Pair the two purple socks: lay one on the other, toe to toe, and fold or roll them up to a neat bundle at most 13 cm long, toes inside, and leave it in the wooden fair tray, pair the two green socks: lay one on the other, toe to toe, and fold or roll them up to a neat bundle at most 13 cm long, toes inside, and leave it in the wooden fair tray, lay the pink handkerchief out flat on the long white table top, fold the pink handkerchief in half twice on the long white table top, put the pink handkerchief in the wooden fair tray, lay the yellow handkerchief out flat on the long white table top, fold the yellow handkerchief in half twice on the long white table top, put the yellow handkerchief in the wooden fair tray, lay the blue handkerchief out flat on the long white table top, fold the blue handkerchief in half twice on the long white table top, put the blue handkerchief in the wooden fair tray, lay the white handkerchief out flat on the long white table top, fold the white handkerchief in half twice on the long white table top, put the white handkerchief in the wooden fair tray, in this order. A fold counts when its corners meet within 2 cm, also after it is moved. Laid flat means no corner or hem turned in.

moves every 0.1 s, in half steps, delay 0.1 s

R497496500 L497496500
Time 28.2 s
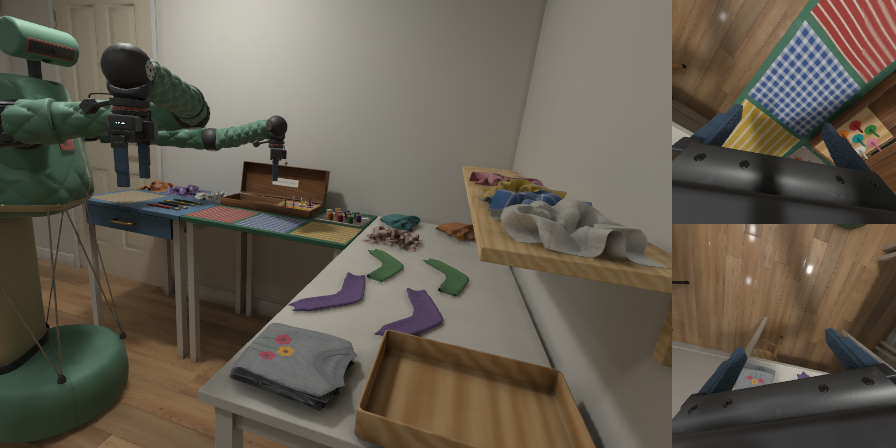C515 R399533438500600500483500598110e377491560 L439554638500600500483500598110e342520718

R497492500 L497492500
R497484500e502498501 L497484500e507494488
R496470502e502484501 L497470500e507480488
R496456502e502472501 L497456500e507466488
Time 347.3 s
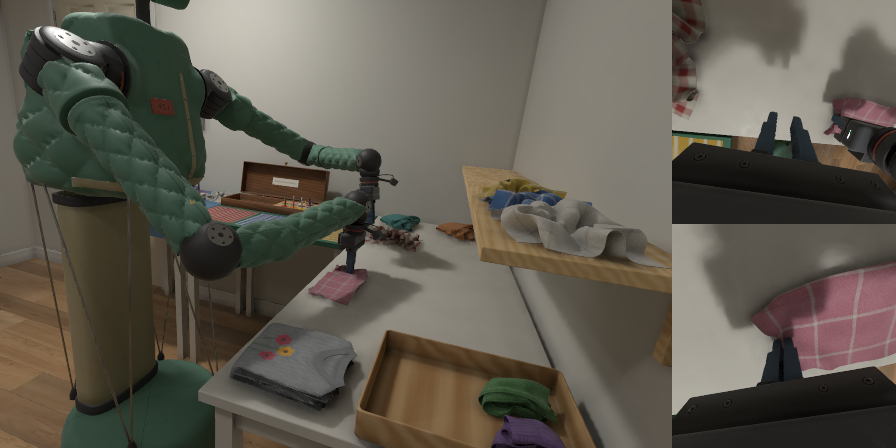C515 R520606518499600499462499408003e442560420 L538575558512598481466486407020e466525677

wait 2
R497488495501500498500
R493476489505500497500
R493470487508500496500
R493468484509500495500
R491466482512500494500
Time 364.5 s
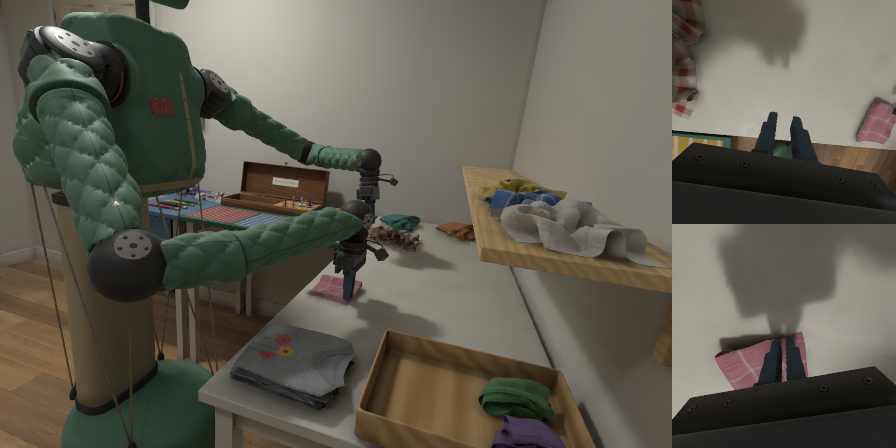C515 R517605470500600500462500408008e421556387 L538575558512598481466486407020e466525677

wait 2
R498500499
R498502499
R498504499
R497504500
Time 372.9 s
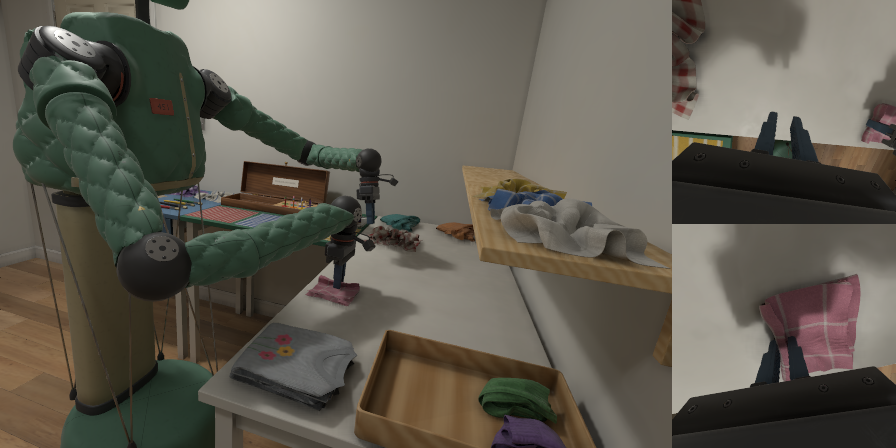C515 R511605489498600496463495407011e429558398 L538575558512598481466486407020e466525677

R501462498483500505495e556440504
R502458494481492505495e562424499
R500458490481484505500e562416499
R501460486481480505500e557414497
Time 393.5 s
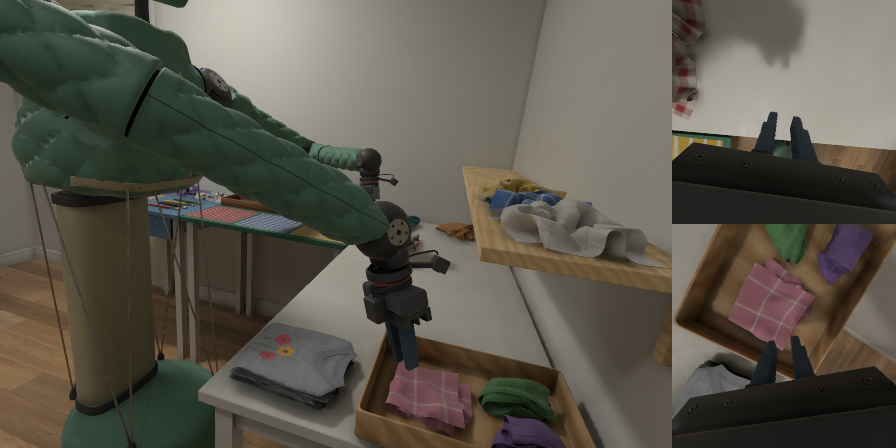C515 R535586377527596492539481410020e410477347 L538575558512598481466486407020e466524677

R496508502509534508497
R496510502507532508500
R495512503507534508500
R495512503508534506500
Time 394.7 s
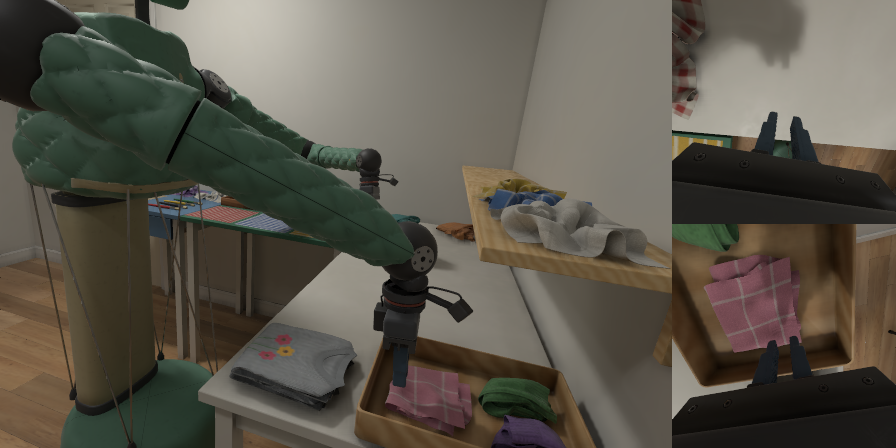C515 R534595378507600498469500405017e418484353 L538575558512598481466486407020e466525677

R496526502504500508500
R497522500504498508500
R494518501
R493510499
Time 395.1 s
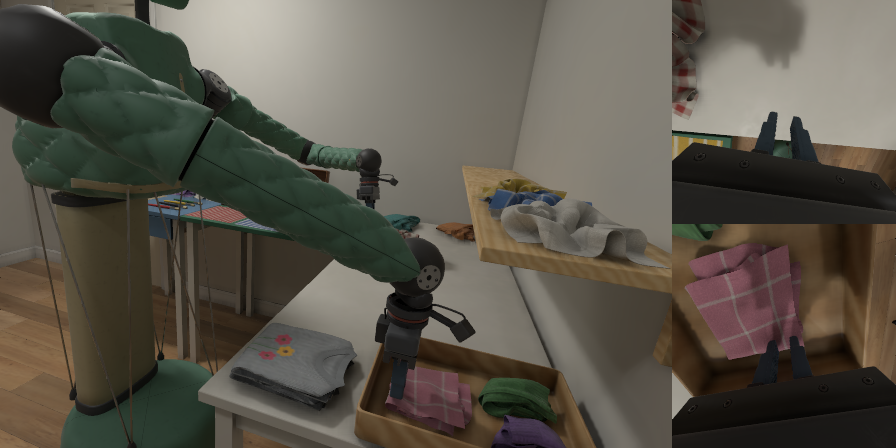C515 R534601379500600500468500405017e422488355 L538575558512598481466486407020e466525677

R493504499
R492502501500500500497
R490502500
R490502500
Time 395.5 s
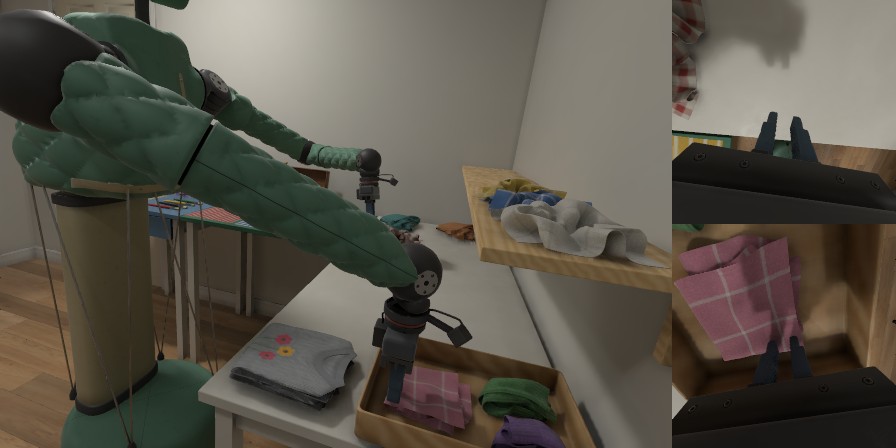C515 R533603379500600500468500405016e421489355 L537575558512598481466486407020e466525678

R493502499500500500492
R493502499
R493502499500500500510
R490500500
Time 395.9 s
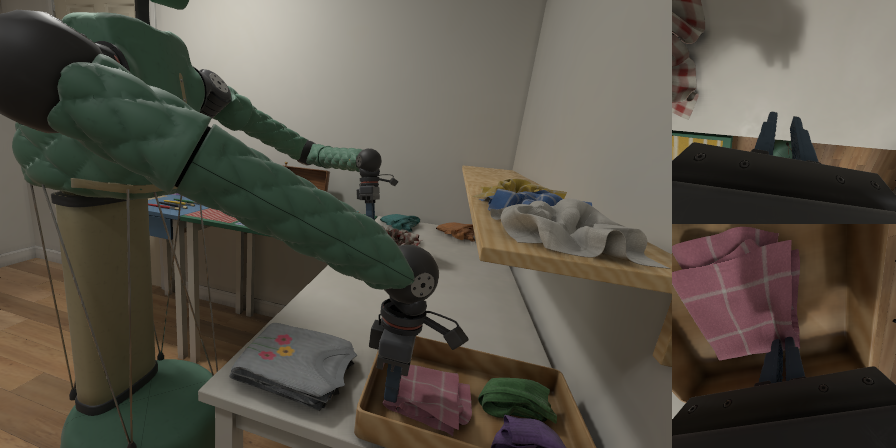C515 R531604379500600500468500405006e421489355 L538575558512598481466486407020e466525678

R490500500
hold
R496498499
R497498500
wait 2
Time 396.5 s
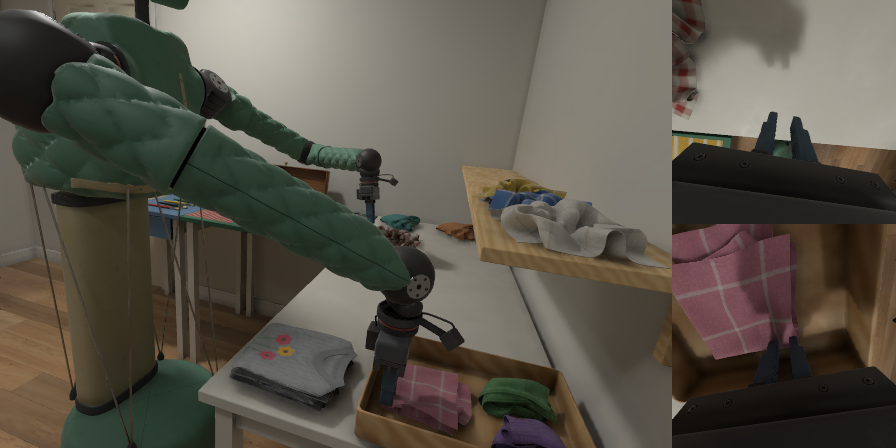C515 R530604379500600500468500405016e420489354 L538575558512598481466486407020e466525678

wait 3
R497500500
R497502500
R498502499
R497502497
R496502499
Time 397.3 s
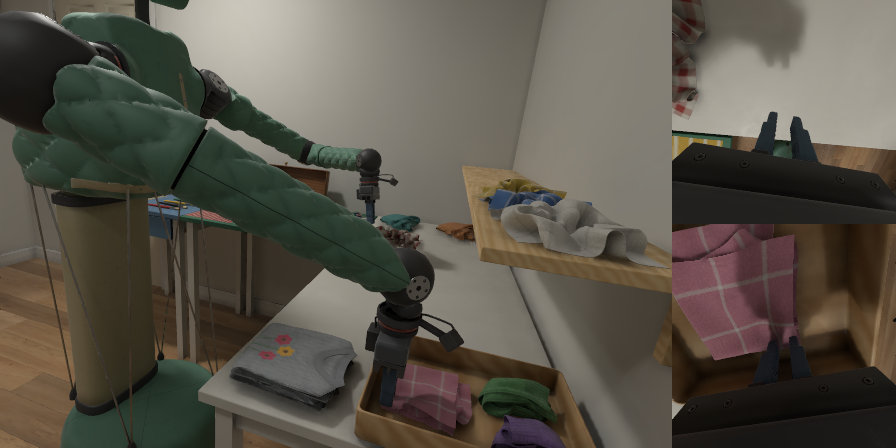C515 R530605379500600500468500405016e420490354 L538575558512598481466486407020e466525677

R496502499
hold
hold
R498480499498500496500
R500462497496500492500
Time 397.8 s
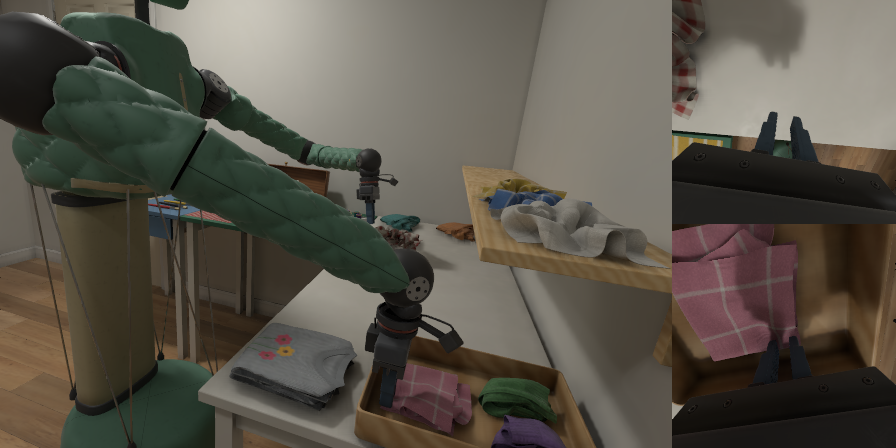C515 R530605379500600500468500405016e420489354 L538575558512598481466486407020e466525677

R500452497498502490500
R498454499496502489500
R501456498495500483500
R504458498492500478500
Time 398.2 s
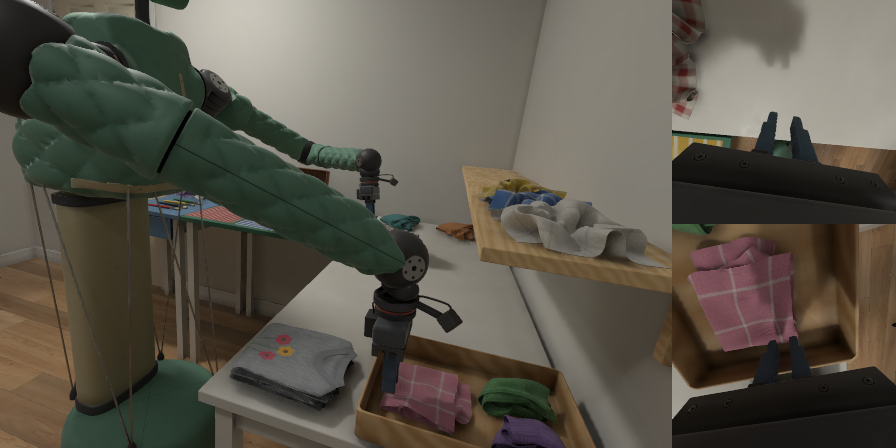C515 R531596379508600497468500405016e415484350 L537575558512598481466486407020e466525678

R504460498490500474500
R504464501491500472500
R503464503491500472500e480486489
R503466503493500474500
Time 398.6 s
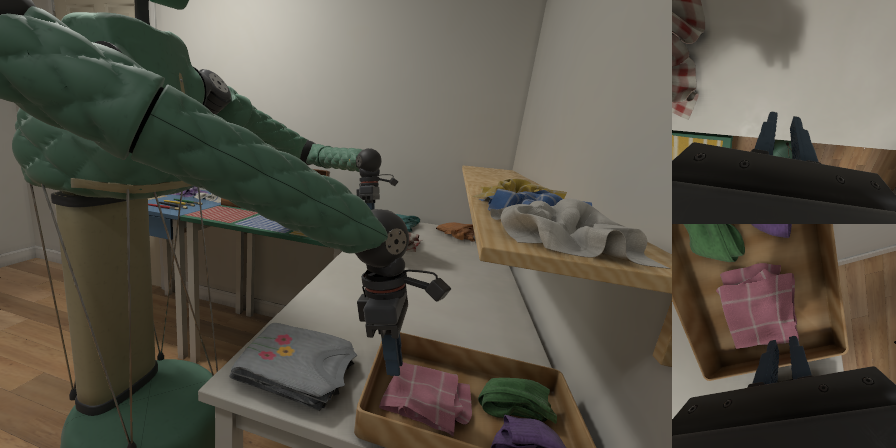C515 R532588379526596491468500405016e408480346 L537575558512598481466486407020e466525677

R500478503495500483500
hold
R500496500
hold
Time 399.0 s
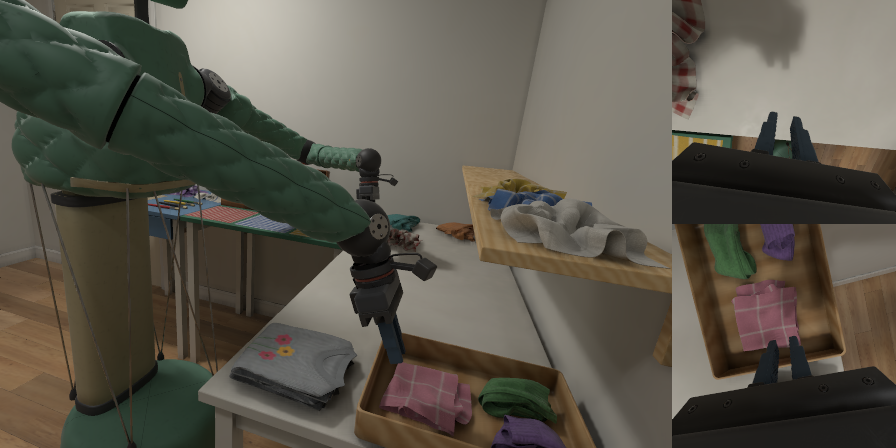C515 R533585379536593488468500405016e406479345 L537575558512598481466486407020e466525677

hold
hold
R529504490505496497493
R562512481512492494484
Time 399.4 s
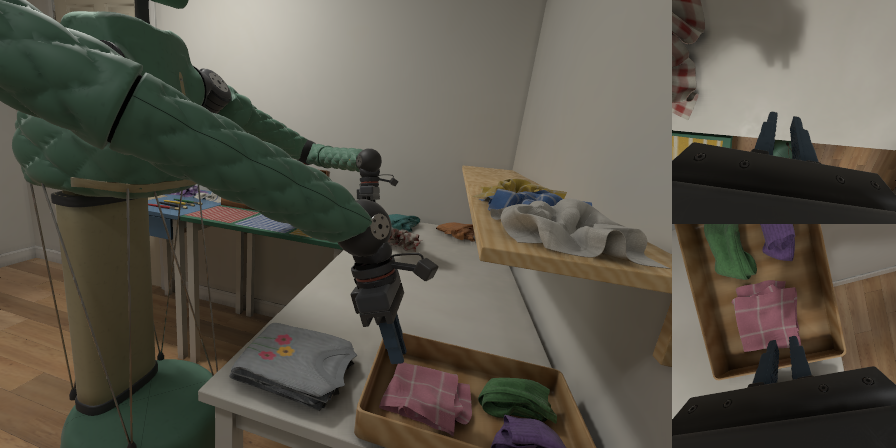C515 R533585379536593488468500405016e406480345 L538575558512598481466486407020e466524677

R573518479518492494500
R569520481518492494500
R561520485512494494500e549540532
R557520490509496495500e555536537
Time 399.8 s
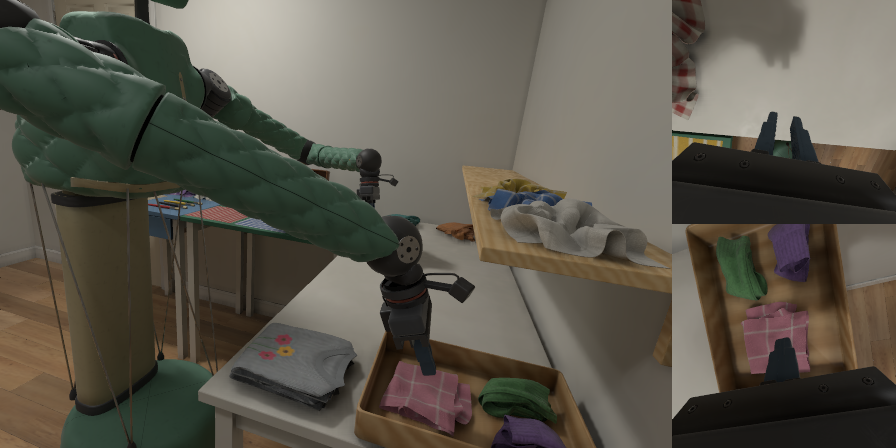C515 R548589375539592501474512404000e414487350 L538576558512598481466486407020e466525677

R554520500508496496500e551544539
R547520502508496496500e547550538
R526514503e536536529
hold
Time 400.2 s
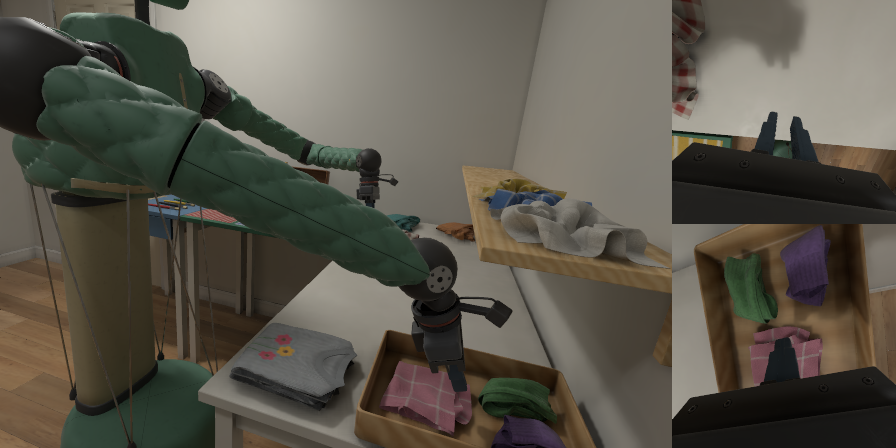C515 R559594374541591508477519405000e421493355 L538575558512598481466486407020e466525677

hold
hold
R503508493490506502500
R511522486481510508500
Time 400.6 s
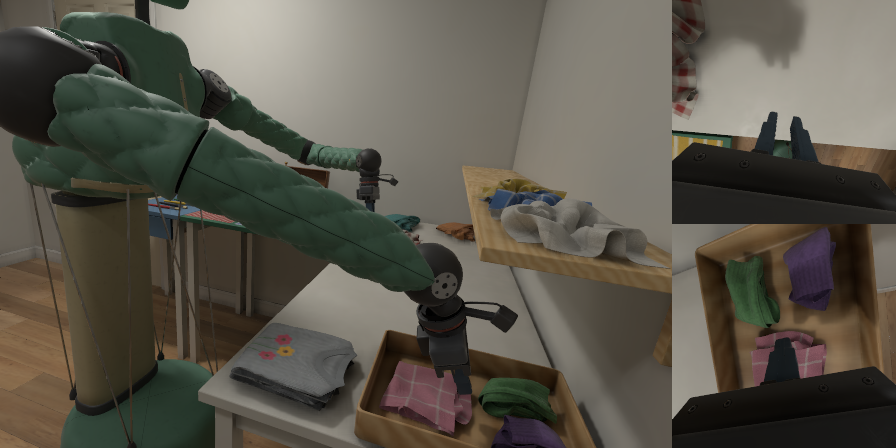C515 R560594374541591507476518405000e422492356 L537575558512598481466486407020e466525678

R513526487475512508500
R507524488477510507500
R501524493483506505500
R497524495
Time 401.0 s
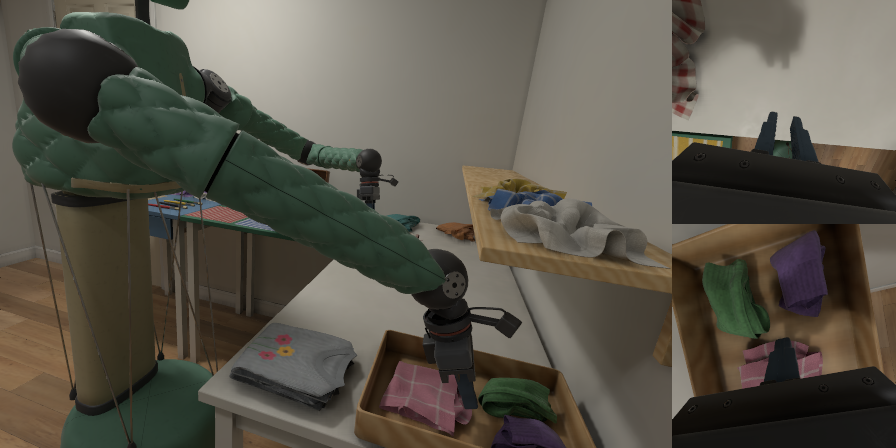C515 R563600372536593490469502405000e430491362 L538576558512598481466486407020e466525677

R494516498
hold
hold
hold
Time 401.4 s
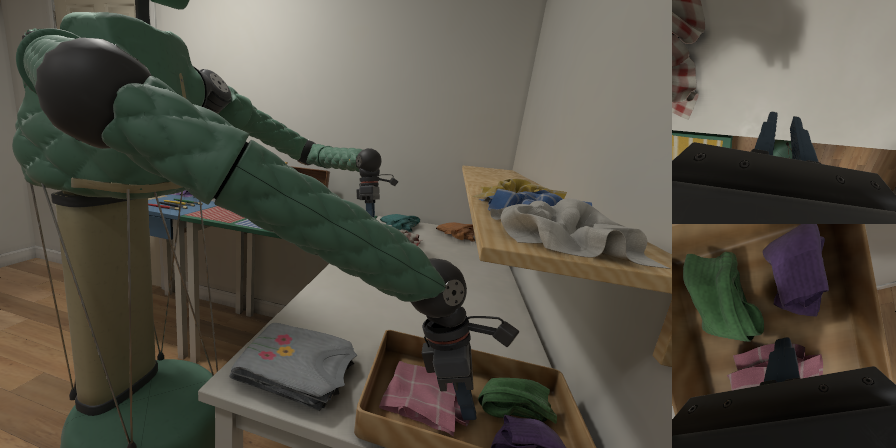C515 R562604371536593488468500405000e430493362 L537575558512598481466486407020e466525678

hold
R498498499
R498500499
R498500499
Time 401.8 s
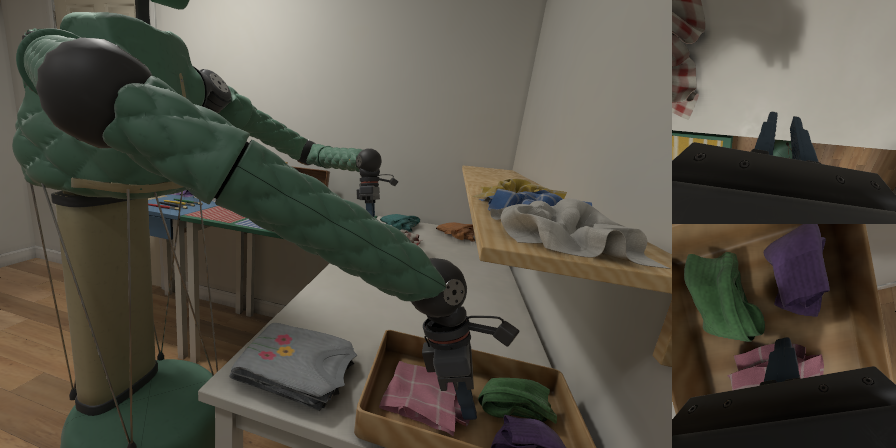C515 R562604371536593488468500405000e430493362 L538575558512598481466486407020e466525678

R498500499
R498500499
R498500499
R498502499
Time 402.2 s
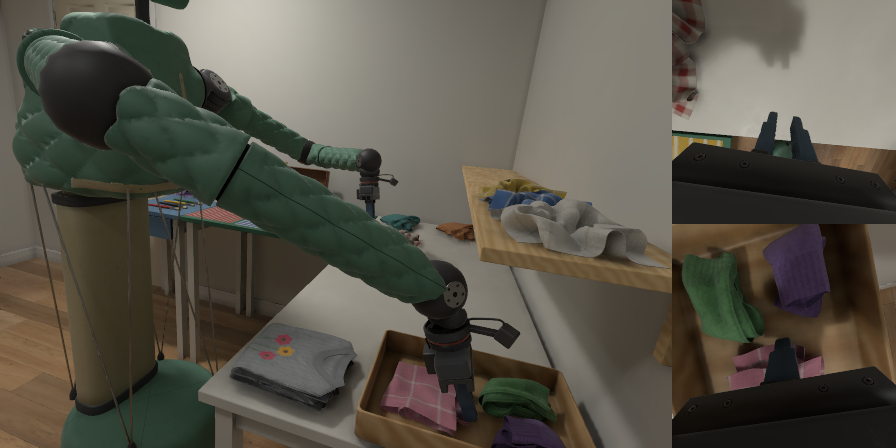C515 R563604371536593488468500405000e431493363 L538575558512598481466486407020e466525678

hold
hold
R497502497
R494500495
R491502492
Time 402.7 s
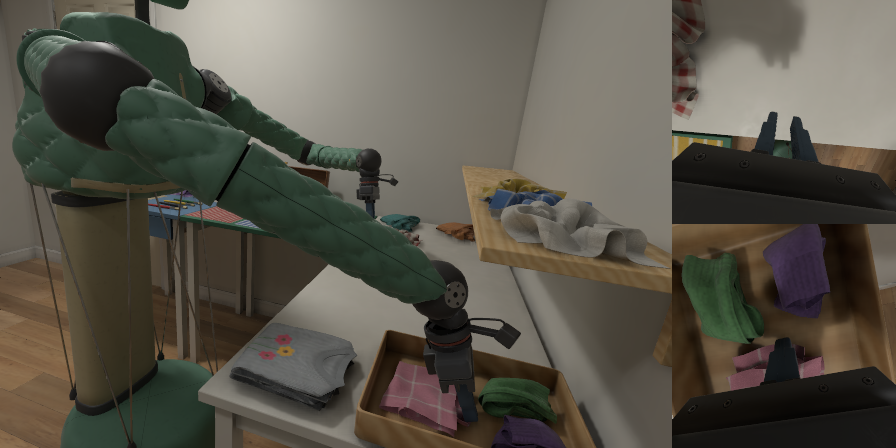C515 R563604371536593488468500405000e431494363 L538575558512598481466486407020e466525677

R489502491
R489502491
R489502491
R489502491
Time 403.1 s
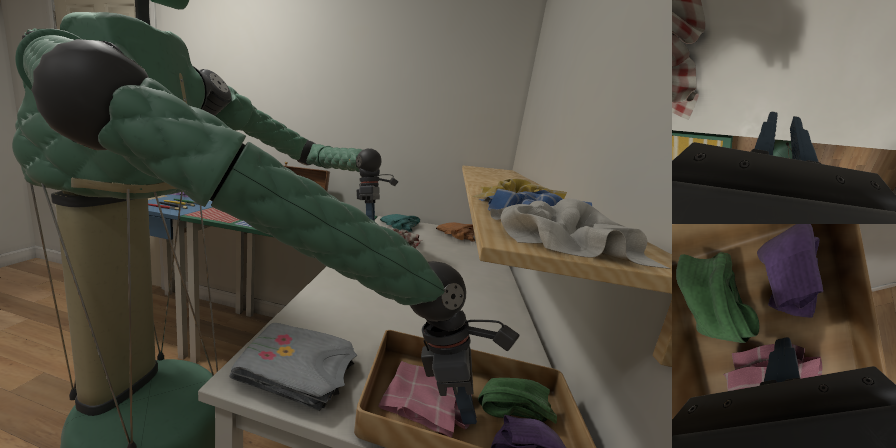C515 R562604370536593488468500405000e430493362 L538575558512598481466486407020e466525677

R489502491
R491504492
hold
hold
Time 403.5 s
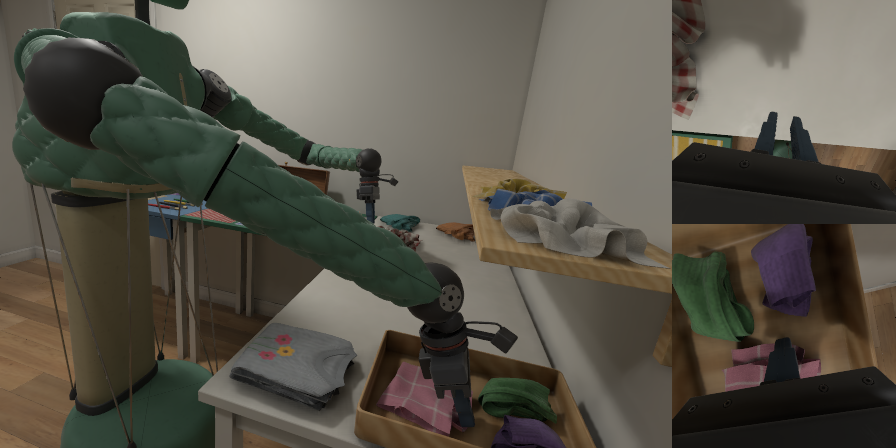C515 R560604368536593488468500405000e428493361 L537575558512598481466486407020e466525677

R497504497
hold
R496492499
R491480498
R493468502506500499500
R498460509514496496500
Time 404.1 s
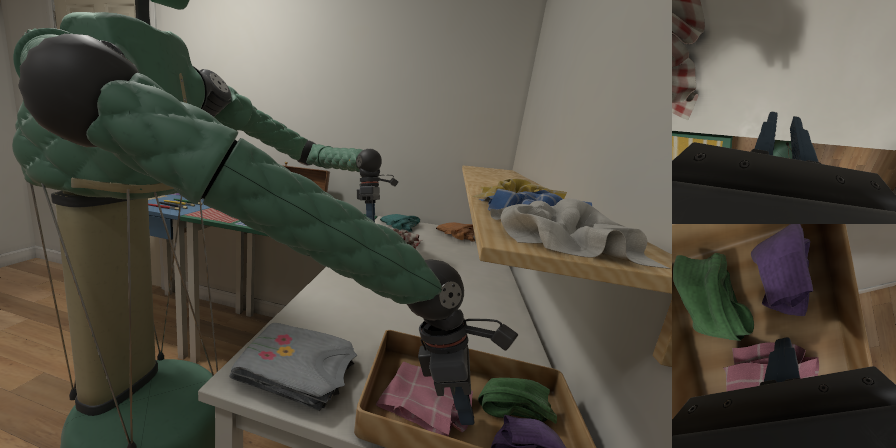C515 R560601368536593489468501405000e427492359 L538575558512598481466486407020e466525677

R502454520518492494500
R507454529521492494500
R508462525518494494500
R503482513
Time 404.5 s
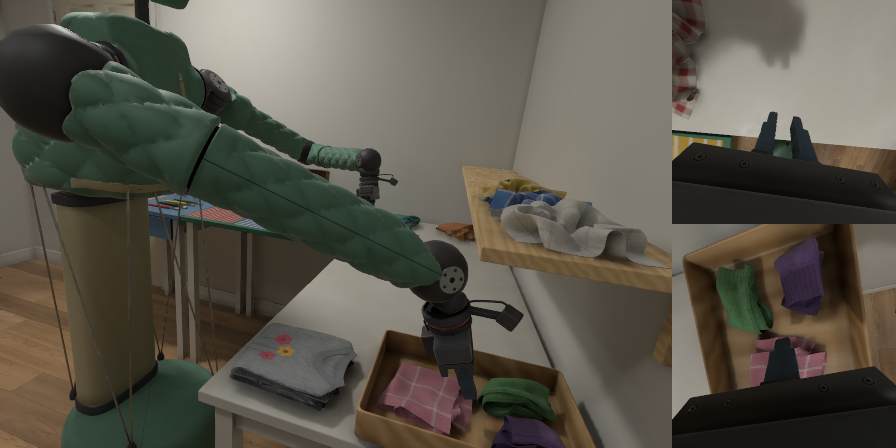C515 R561593373540592502473514405000e423491357 L537575558512598481466486407020e466525678

R499494504
hold
hold
hold
R486490504495490503510
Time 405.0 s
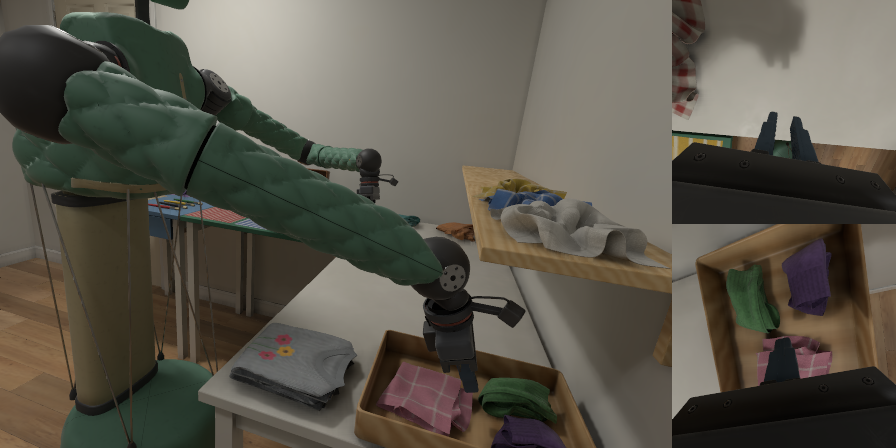C515 R562592374540591504474516405000e423492356 L538575558512598481466486407020e466525678

R477482510488480506509
R473476511485474506500
R473478511487476507500
R473480511487476507504
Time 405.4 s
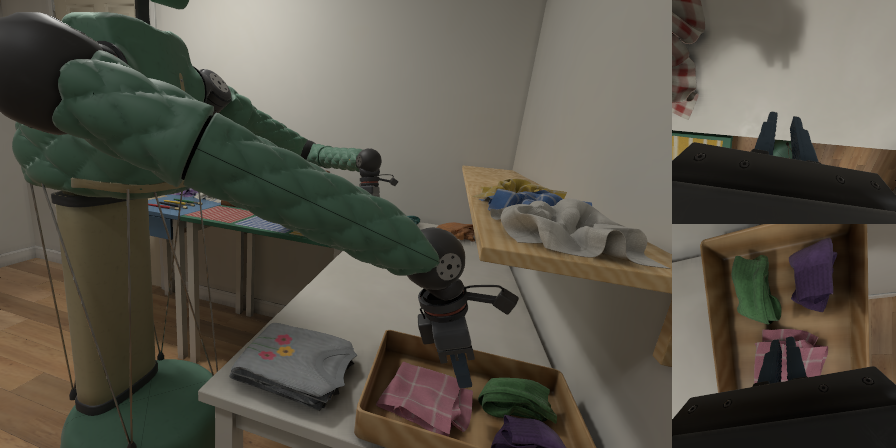C515 R558589376537593502487508401008e421488355 L537575558512598481466486407020e466525678

R473482511487476507508e511486506
R475486508487476507500e514486508
R477486510487476507504
R480488509485476506500
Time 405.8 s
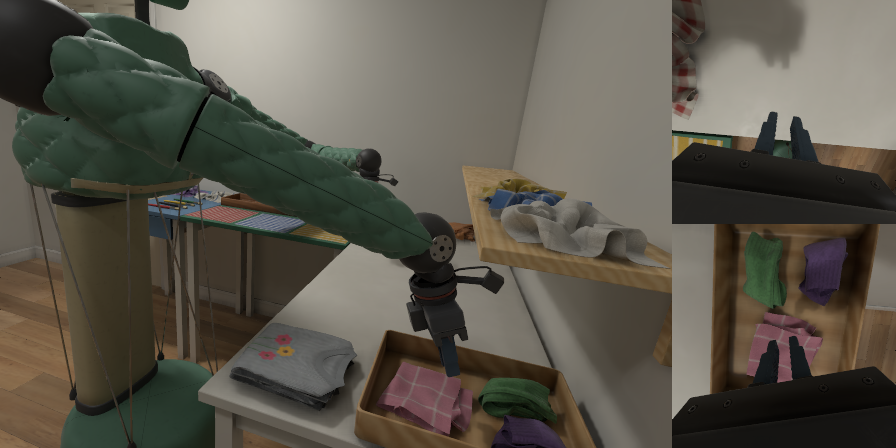C515 R553586378532595499504497400020e420483354 L538575558512598481466486407020e466525678

R478494511487476507500
R480496509491474508500
R480496509495472509504
R480498509497472507500
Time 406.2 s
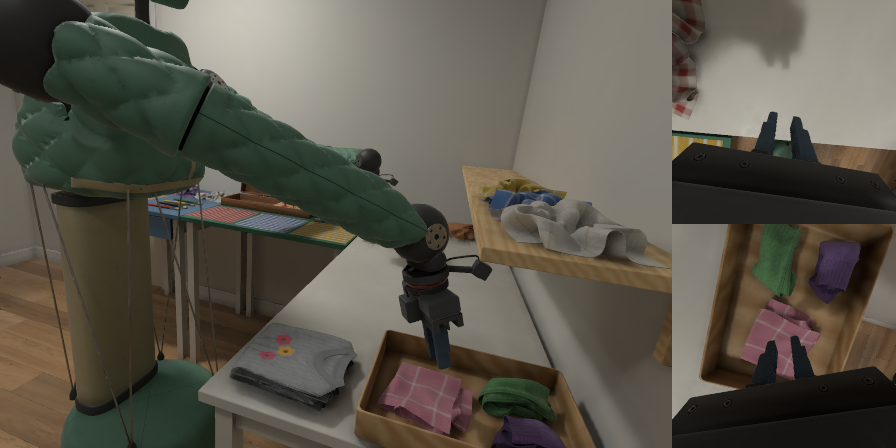C515 R549586380528596496520490403020e420481354 L538575558512598481466486407020e466525678

R481498511498470509500
R482498509498470509500
R482498509497470510503
R482498509495472509500
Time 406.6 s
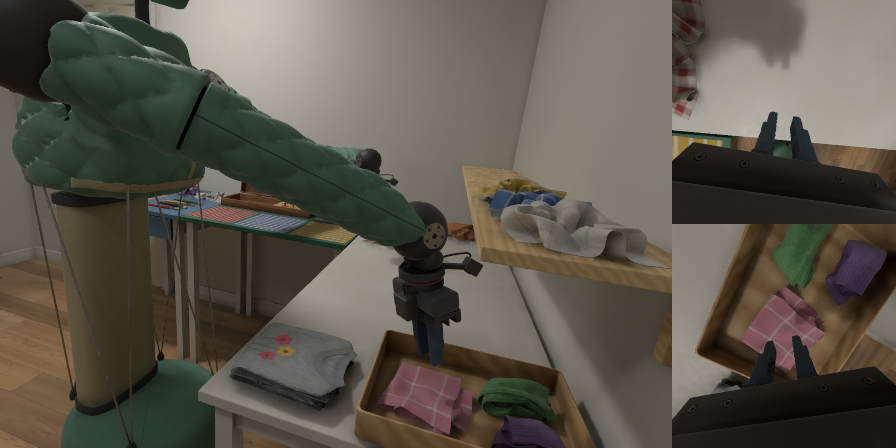C515 R545586382521598500544490411027e420481353 L538575558512598481466486407020e466525678

R482498509498472509500
R484500507498472509500
R482500506498472509504
R484500507498472509500e521506515
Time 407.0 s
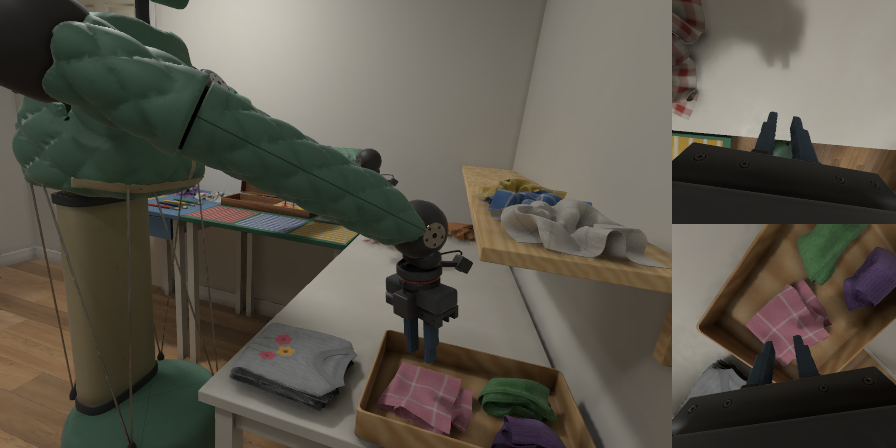C515 R542586384515599501562492422031e420482354 L538575558512598481466486407020e466525678

R485502506497472507500
R485502506495472509500
R483504505497472510503
R486504504498472509500
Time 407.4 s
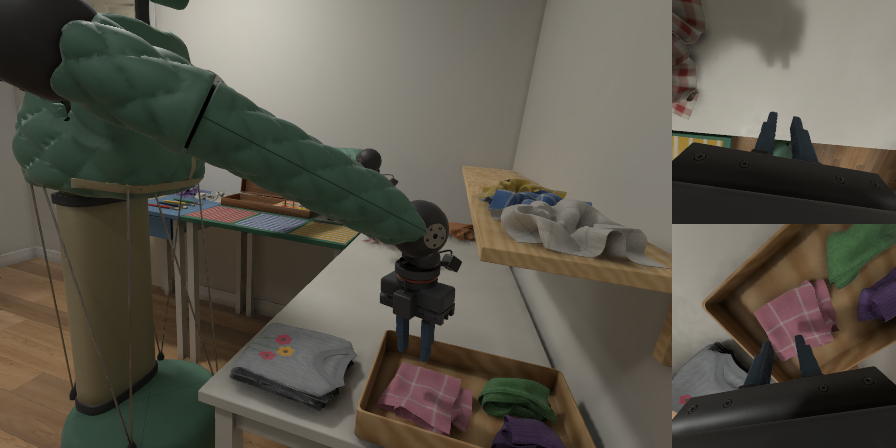C515 R540587386508600501577494437034e422481355 L538575558512598481466486407020e466525678

R486506504498470509500
R486506504497470510500
R489506504498474509500
R493502502499484504500
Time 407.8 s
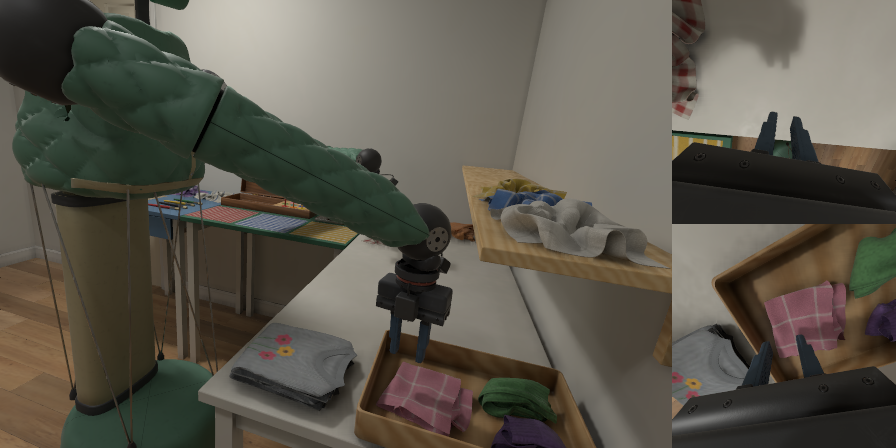C515 R537589387501600500589499455034e424482356 L538575558512598481466486407020e466525678

R497500500499494502503
hold
hold
R497496497
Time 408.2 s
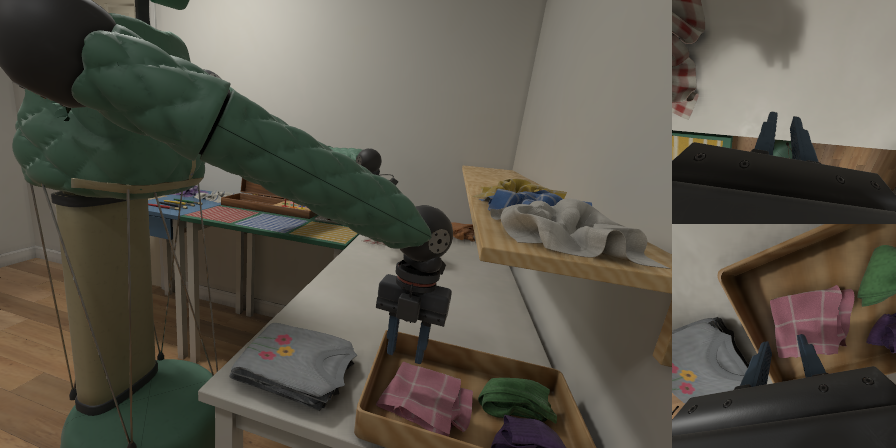C515 R537589387499600500591500459037e425482357 L538575558512598481466486407020e466525678

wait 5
R498498499
hold
hold
hold
R501522506500504497500
R503546513500508497500
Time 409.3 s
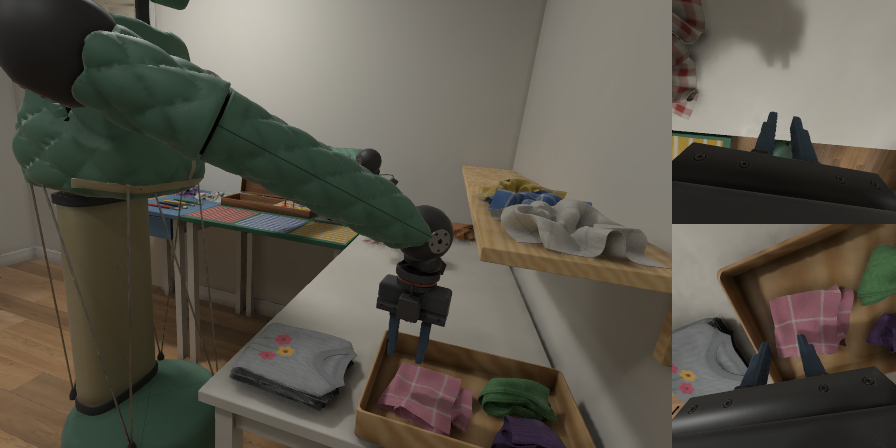C515 R537589387500600500591500459037e425483357 L538575558512598481466486407020e466525678

R504556514500510497500e530534527
R504546508500510497500
R502536504
R496530499
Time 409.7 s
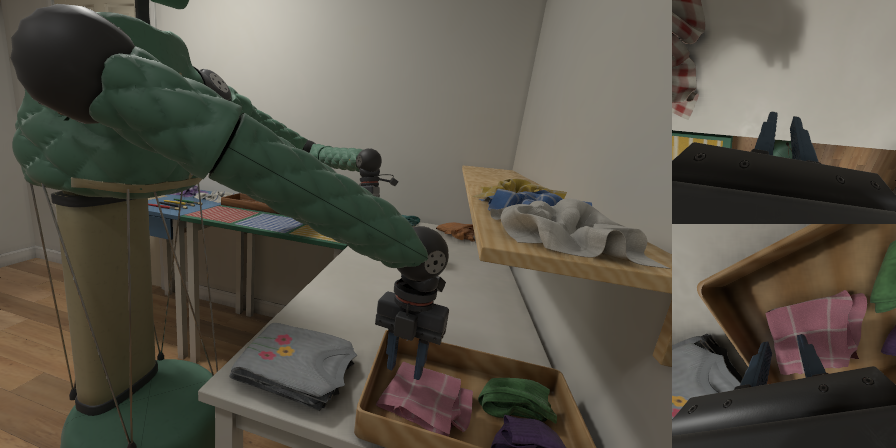C515 R539601389501600499588499452037e428488360 L538575558512598481466486407020e466525677

R496514499
hold
hold
hold
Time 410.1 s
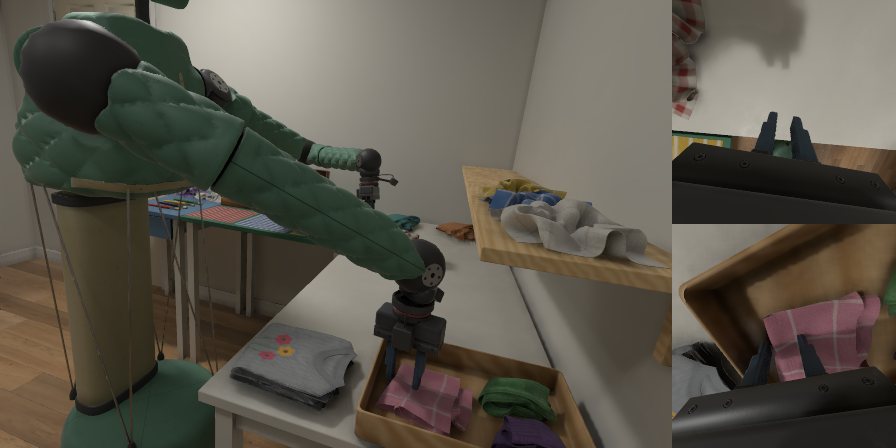C515 R539604389502600499588498452037e428489360 L537575558512598481466486407020e466525678

R498500499
R498502499
R497504500
R497502500
R497502497
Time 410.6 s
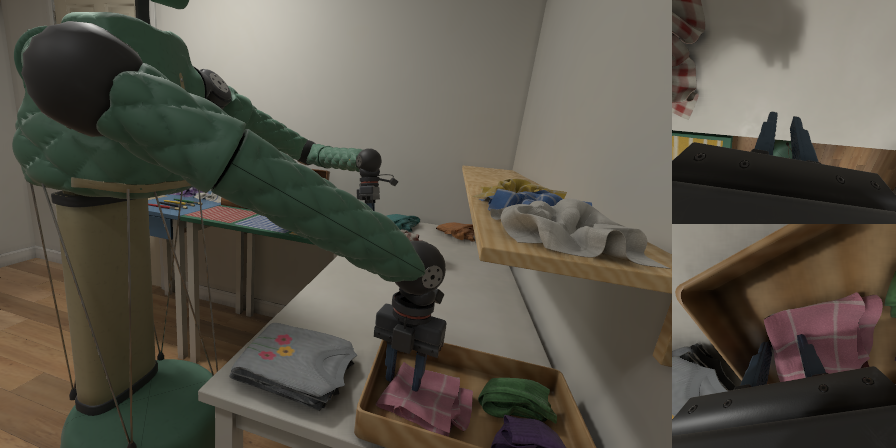C515 R539605390502600499588498452037e429490360 L538575558512598481466486407020e466525677

R497504497
R497506500
hold
hold
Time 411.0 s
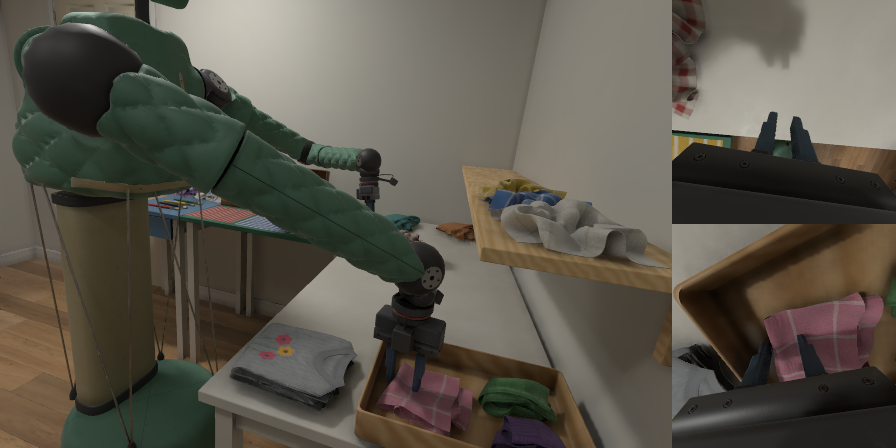C515 R539605390502600499588498452037e429490361 L537575558512598481466486407020e466525677

hold
R497504497500500500494
R498504499
R500504497502500501489
R500504497
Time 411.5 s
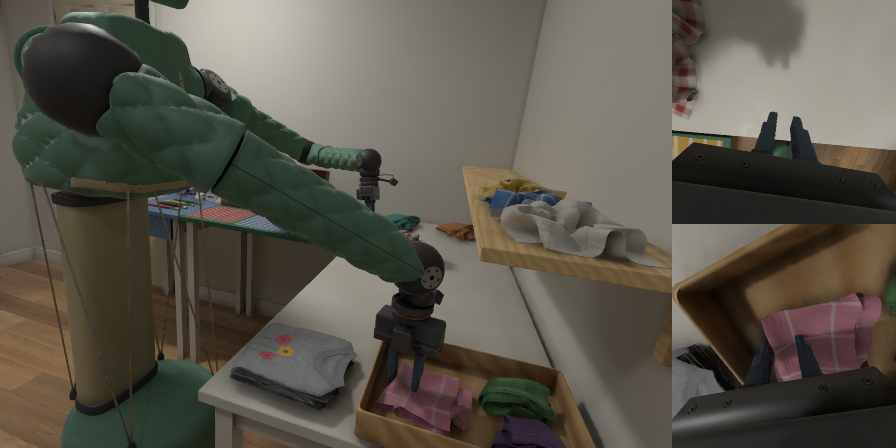C515 R539605389502600499588497452026e429490361 L538575558512598481466486407020e466525677

R500504497499500502493
R501504496
R503504497500500500495
hold
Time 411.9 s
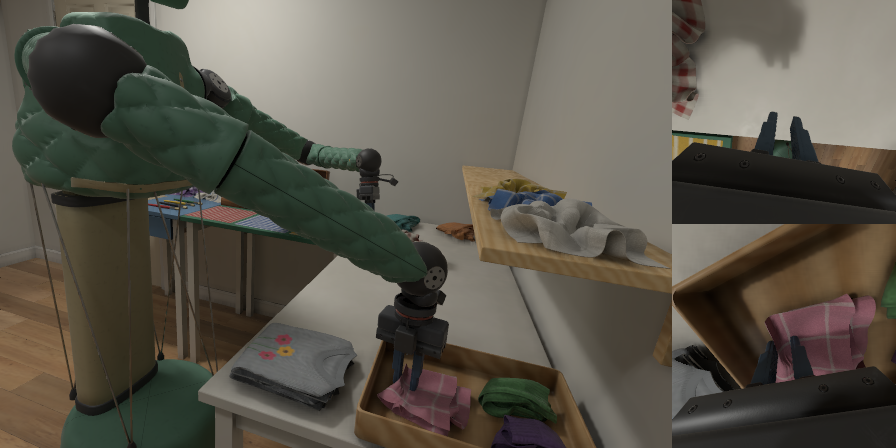C515 R540605389502600498588498452015e430490361 L538575558512598481466486407020e466525677

R500504497502500501495
R501504496
R503504497500500500496
R503504497
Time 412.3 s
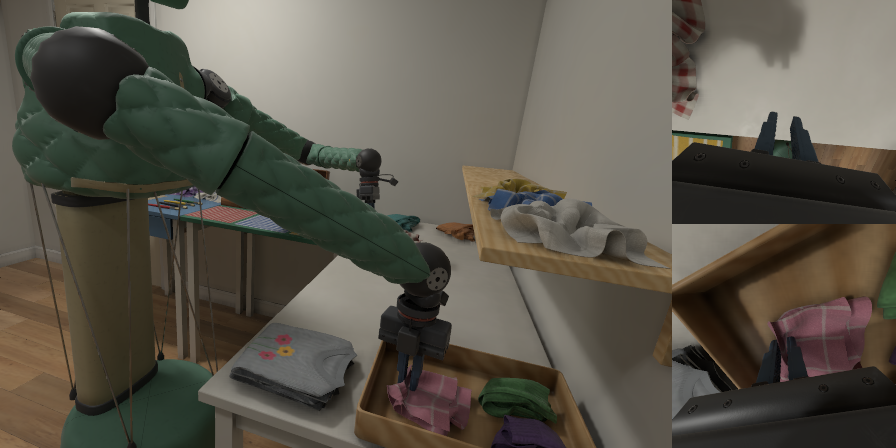C515 R541605388502600499588498452005e430491362 L537575558512598481466486407020e466525677

R501502498
R501504496
R501504496
hold
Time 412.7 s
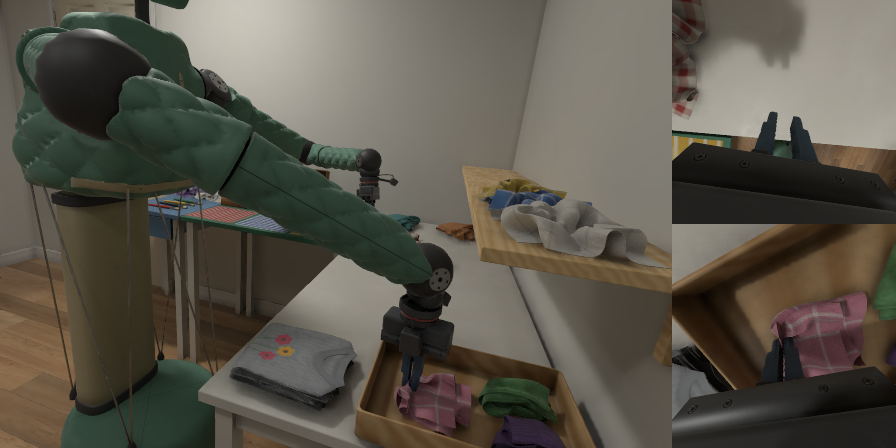C515 R542605388502600499588498452004e431491362 L538575558512598481466486407020e466525677

hold
hold
R503482497493500489500
R509466495489500478500
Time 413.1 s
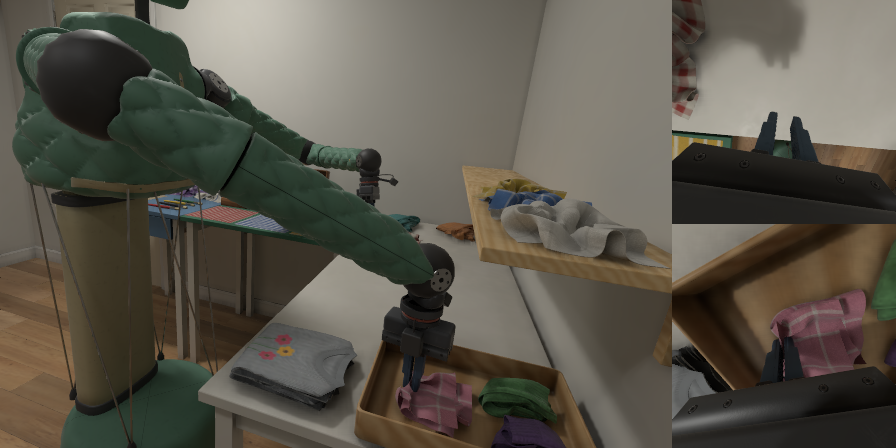C515 R542605388502600499588497452004e430490362 L538575558512598481466486407020e466525677

R512450494486500473495
R511442496486500473500
R511430499486502476500
R510422500488504477500
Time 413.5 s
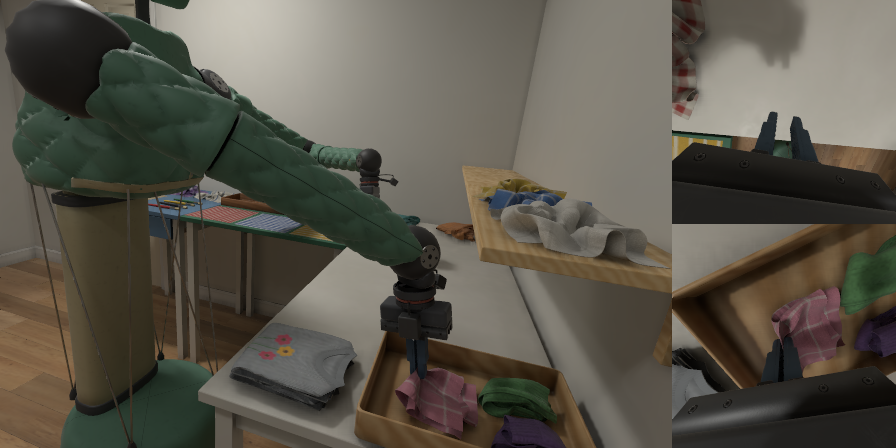C515 R545594387521597488585476453003e425481357 L538575558512598481466486407020e466525678

R509416502489504478500e495462493
R506414505489506481500e497462497
R500408516496512492500e505462504
R492410529503516505500e516462513
